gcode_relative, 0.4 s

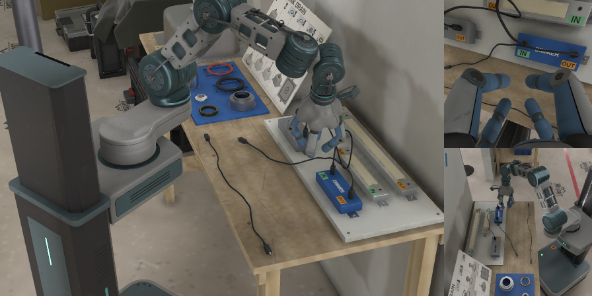R 338 -370 169, 19 21 -96, -90 -35 -25, 39, tips 0 -29 158, 29 0 157, 0 29 158, -29 0 158. Base. Camera -936 -1148 1092, 65 55 -53, 63 -77 -2

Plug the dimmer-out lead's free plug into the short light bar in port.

G91 G1 X25.1 Y46.3 Z2.0 A-3.3 B-8.5 C34.6 S39.2
